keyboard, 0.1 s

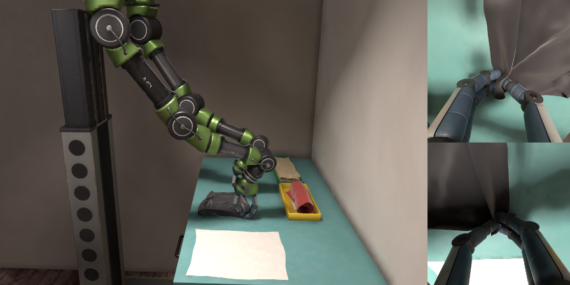R 123 674 1285, 2 100 0, 100 -2 -5, 0, tips 0 -8 145, 12 2 146, -12 4 146. L 125 673 1487, 1 100 0, -100 1 5, 0, tips 0 7 147, 12 -5 147, -12 -5 147. Base. Camera 1491, 0 28 96, 100 1 0

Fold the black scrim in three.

-
